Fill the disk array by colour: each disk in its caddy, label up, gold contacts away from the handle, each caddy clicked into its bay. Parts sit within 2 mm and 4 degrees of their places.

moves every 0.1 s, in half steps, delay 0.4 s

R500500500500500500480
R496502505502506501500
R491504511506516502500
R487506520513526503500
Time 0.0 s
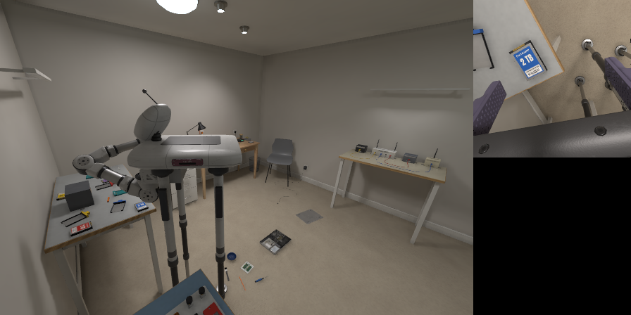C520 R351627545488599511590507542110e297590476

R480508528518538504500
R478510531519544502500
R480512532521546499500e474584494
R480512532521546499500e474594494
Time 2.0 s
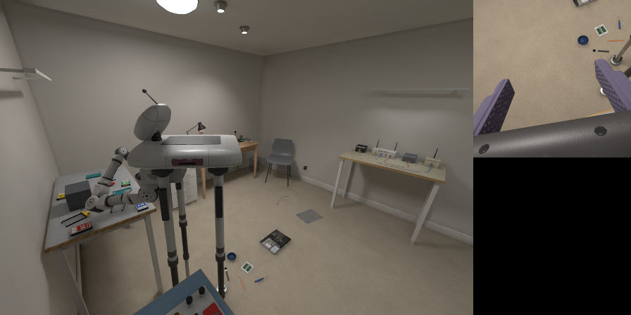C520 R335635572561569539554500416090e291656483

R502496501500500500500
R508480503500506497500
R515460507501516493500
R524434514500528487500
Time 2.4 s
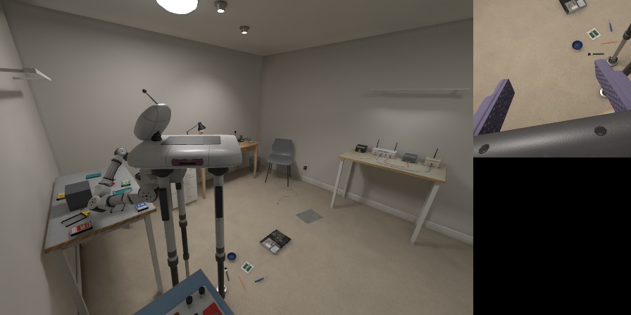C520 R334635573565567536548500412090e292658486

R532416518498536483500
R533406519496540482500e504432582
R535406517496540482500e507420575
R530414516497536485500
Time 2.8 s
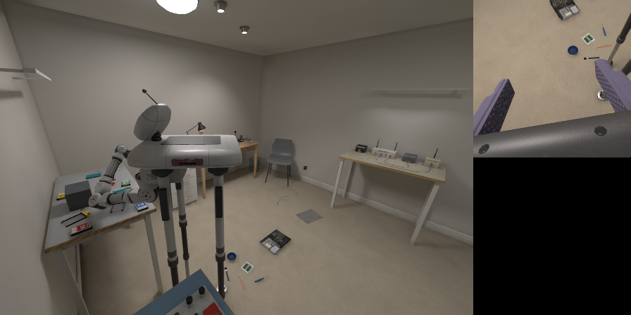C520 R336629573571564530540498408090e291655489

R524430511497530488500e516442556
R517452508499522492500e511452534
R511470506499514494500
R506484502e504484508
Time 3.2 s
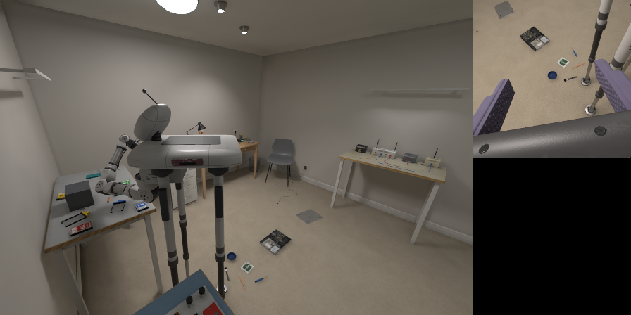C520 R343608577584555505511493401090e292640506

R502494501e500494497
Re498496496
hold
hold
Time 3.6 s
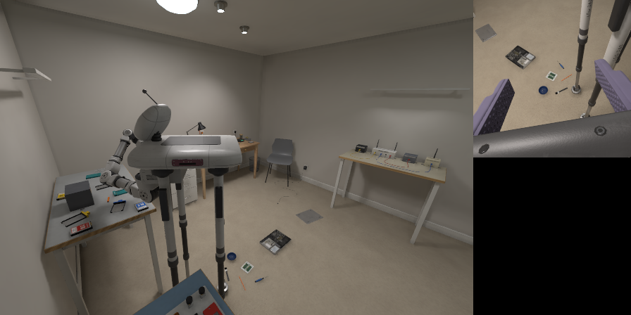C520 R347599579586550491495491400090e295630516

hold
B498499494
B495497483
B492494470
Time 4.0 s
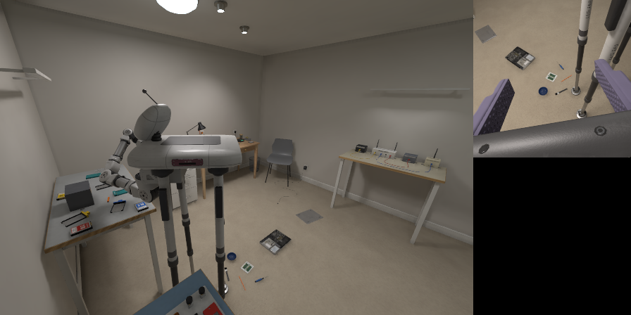C520 R347598579586550492495491400090e295628515

B488492459
B485491450
B483489442
B481488435
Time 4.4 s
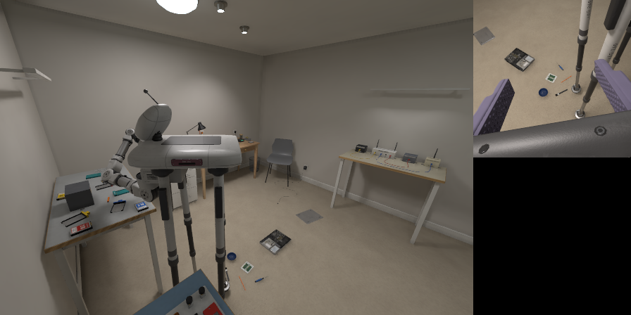C520 R351598583586550489492491401090e296628519

B480488429
B479487426
B478487426
B478487428
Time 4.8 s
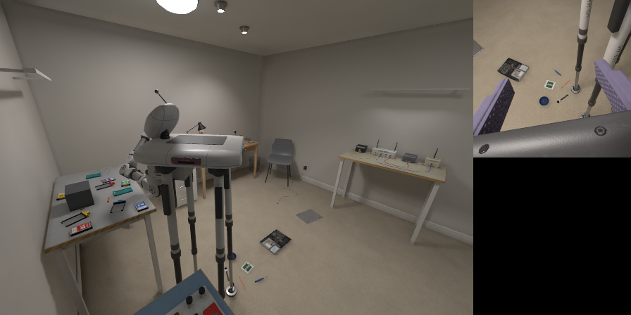C520 R374598600583550475476491403090e309628544

B480488431
B482489436
B484490443
B486491452
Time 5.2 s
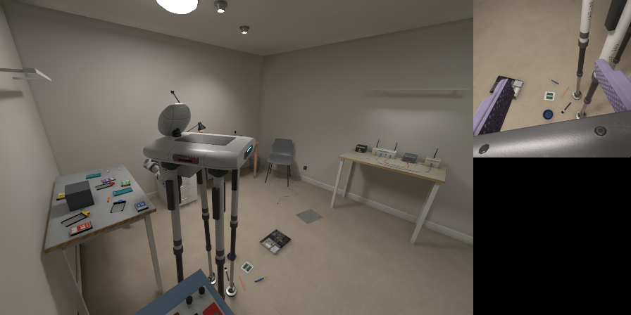C520 R411599617575550457455491411090e334628577

B489493462
B492495473
B496497485
B498499497
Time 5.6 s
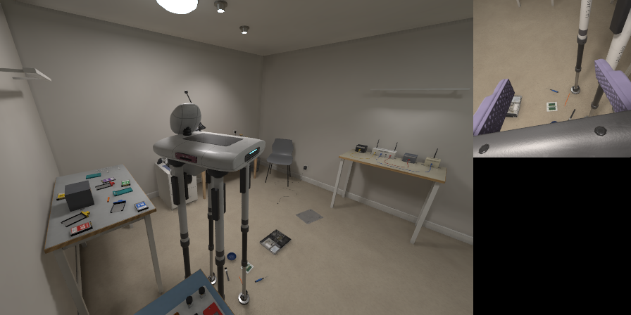C520 R444599625566550444439491421090e362628601

B494500508
B487501518
B479500527
B471500535
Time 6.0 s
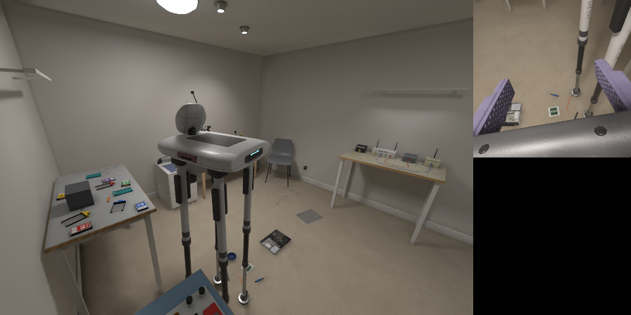C520 R457599626562550439434491426090e376628610

B464499543
B458499550
B453498557
B448498564
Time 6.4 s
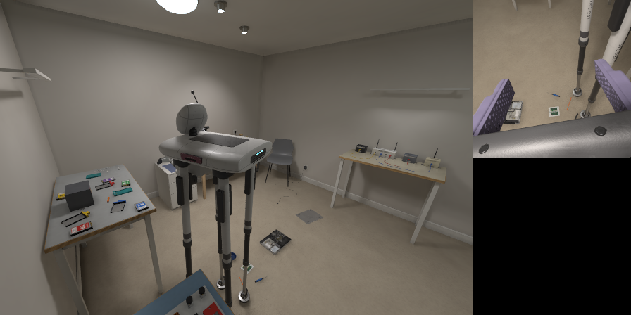C520 R454598622566550443439491421090e375628602

B444498569
B441497573
B438497575
B437497577
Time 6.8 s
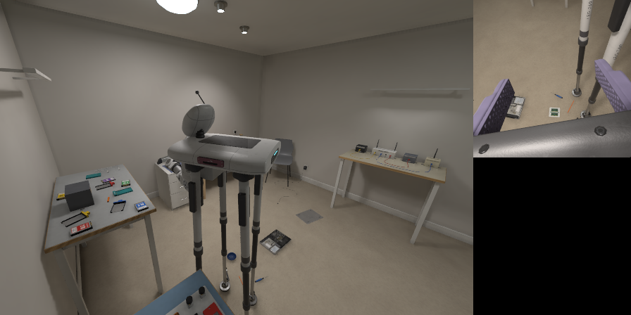C520 R450599608574550455452491413090e375628578

B437497578
B437496578
B438497576
B440497573
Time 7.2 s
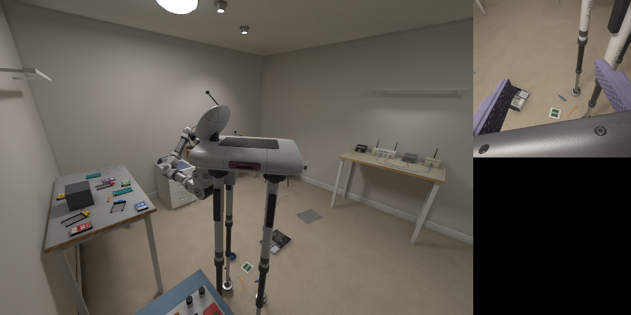C520 R449599589582550472473491404090e382628544

B444497569
B448498564
B453499559
B458499552
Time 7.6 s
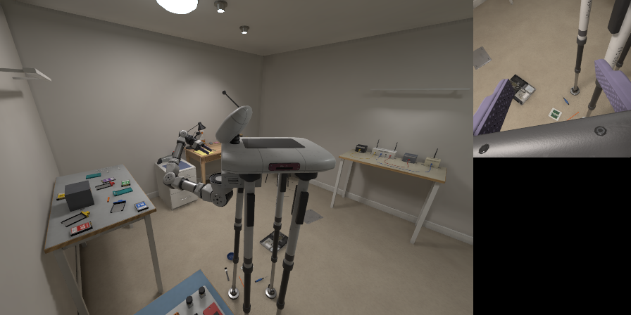C520 R452598570586550492496491400090e398628509

B464499545
B470499536
B477500528
B485500519
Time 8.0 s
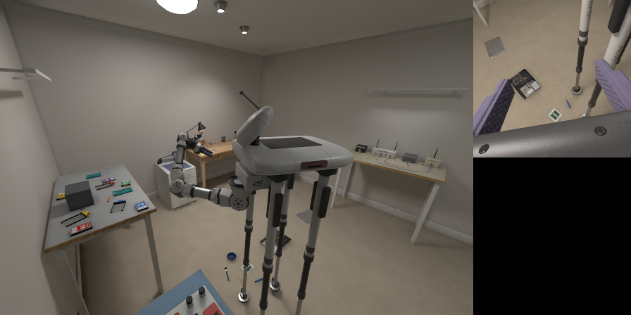C520 R458598554586550509515491402090e417628484

B493500509
B495500501
B489499495
B478497490
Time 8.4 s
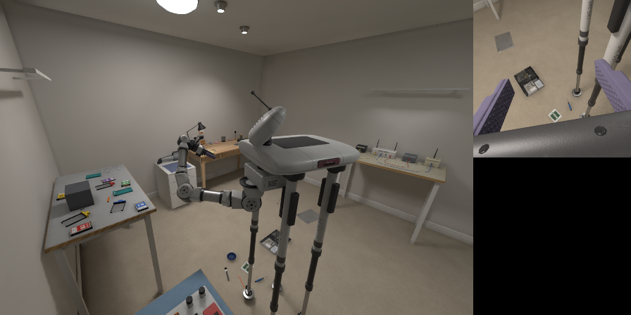C520 R463598547585550518525491404090e431628472

R506498502500500500500 B466495485
B456494481
R502500501 B448493478
B442492476
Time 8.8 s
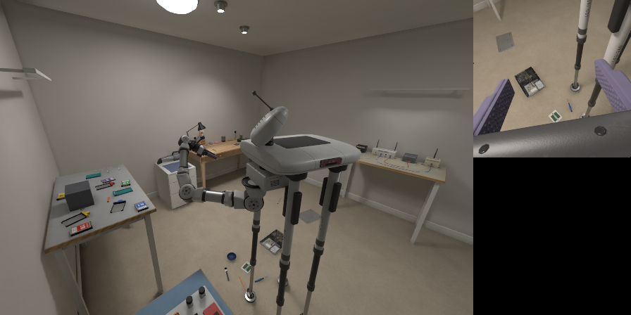C520 R465599549585549518525491404090e434628472

B438491474
B436491472
B435492471
B436492472
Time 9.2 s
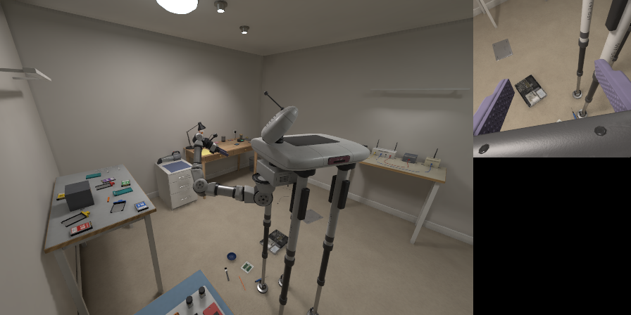C520 R487599566586549513519491402090e449629489

B440492474
B446493477
B453494480
B461495483
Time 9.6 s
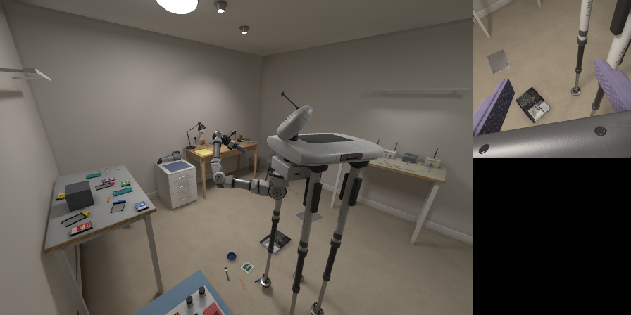C520 R520599588587549505511491401090e475629514

B471496487
B482497492
hold
hold
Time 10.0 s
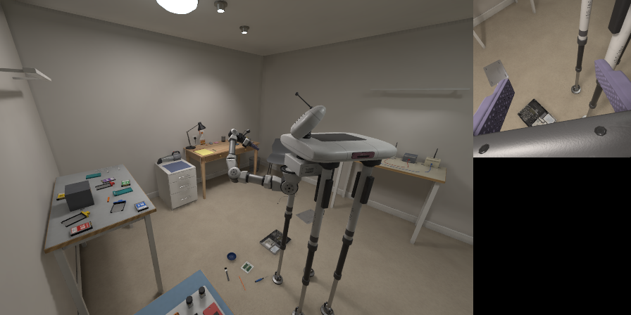C520 R547598603587550499504491400090e498629533

hold
hold
hold
hold
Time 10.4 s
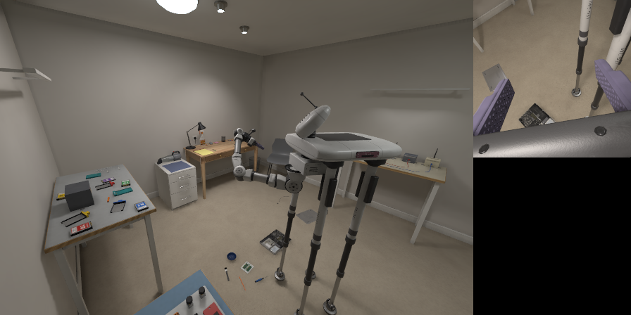C520 R555598607587550498502491400090e507628540

hold
hold
B497500503
B492500509
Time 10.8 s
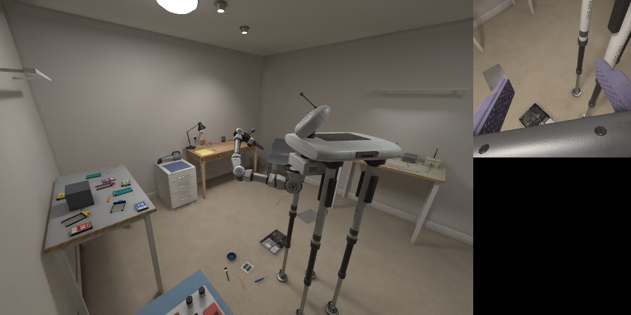C520 R555598607587549498502491400090e507629540

B485499516
B478499522
B472499528
B467498534
B462498540
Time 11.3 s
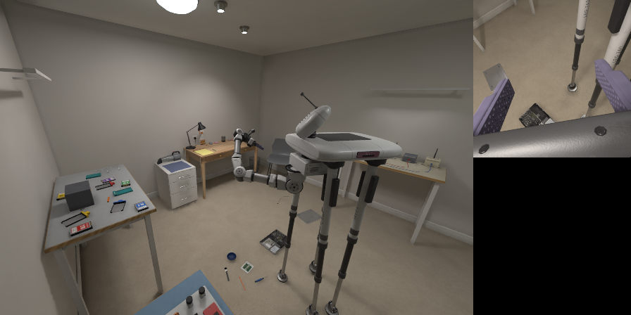C520 R555599605587549499504491400090e508629538

B457497545
B452497550
B448496555
B443496559
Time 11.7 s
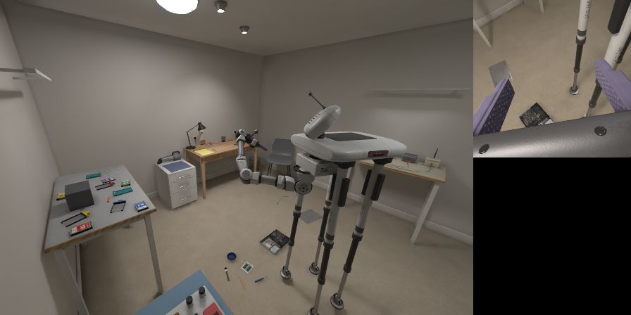C520 R560599599587549507513491401090e518629529

B440495563
B436494567
B434494570
B432494572
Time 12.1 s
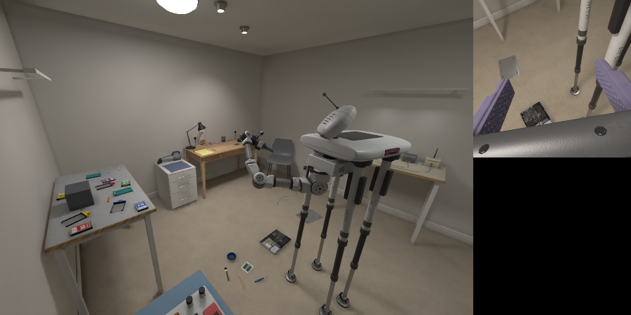C520 R570598589584549521529491405090e538629514

B430494573
B428493575
B427493576
B427493576
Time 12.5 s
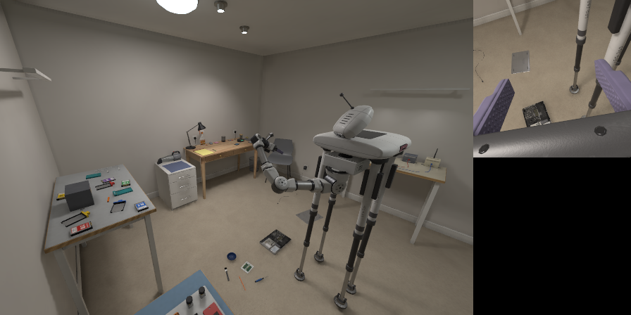C520 R584598579578549538548491413090e568629499

B428493575
B429493574
B431494573
B432494572
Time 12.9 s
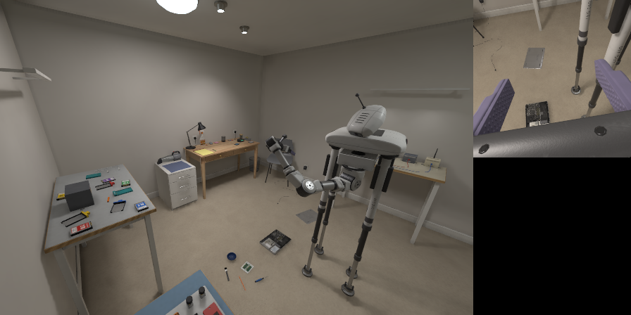C520 R603598572567549555567491426090e605629490

B434494569
B437495566
B441495562
B445496558
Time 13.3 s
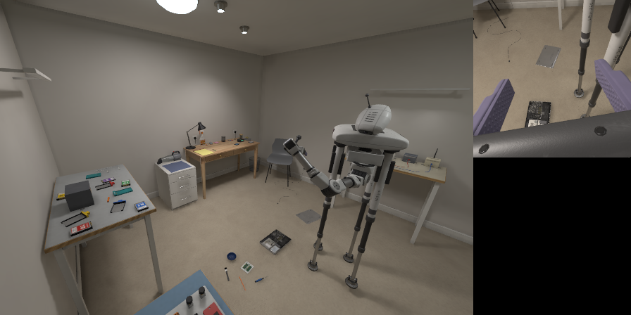C520 R622598569553549569581491443090e643629490

B449496554
B453497549
B458497544
B463498538
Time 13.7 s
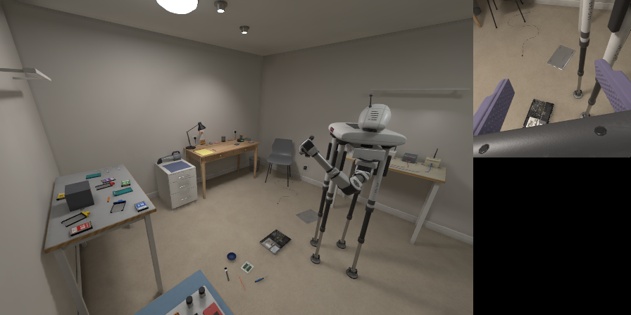C520 R639598570539549578591492460090e676629497

B469499533
B475499527
B481499520
B486499514
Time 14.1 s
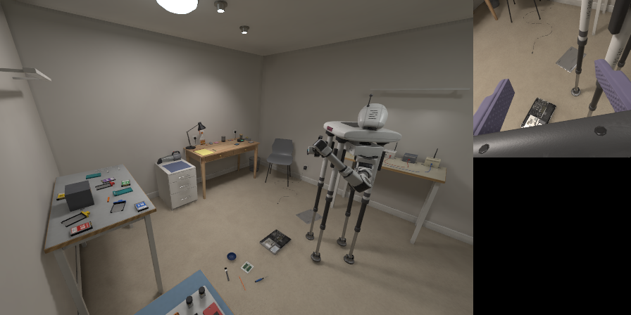C520 R651598573527549583596492474090e699629506

B492500508
hold
hold
hold
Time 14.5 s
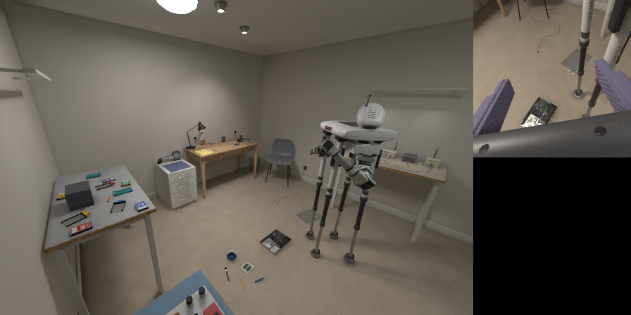C520 R657598575521549584598491481090e711629513

hold
hold
hold
hold
